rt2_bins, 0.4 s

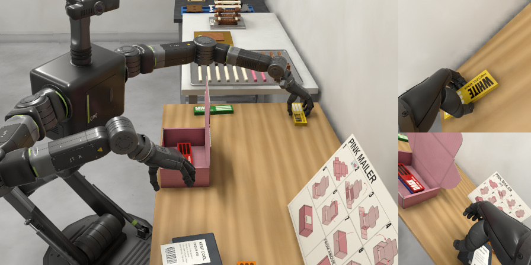R 497 -200 171, 6 6 -100, 64 76 8, 66, tips 15 6 124, 21 88 125, 4 87 125, -13 88 121, -28 90 109. L 622 598 15, 0 0 -100, -92 -39 0, 44, tips 16 -17 124, 21 -76 125, 4 -75 125, -12 -75 122, -28 -71 109. Base. Camera 983 -953 896, -40 74 -54, 88 47 0

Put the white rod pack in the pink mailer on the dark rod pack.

0 128 128 128 128 128 128 79 128 128 128 128 128 128 128 128 128 128 128 128 128 128 128 129 129 137 128 128 130 179 127 128 129 128 128 128 128 128 128 128 128 128 128 128 128 128 128 128
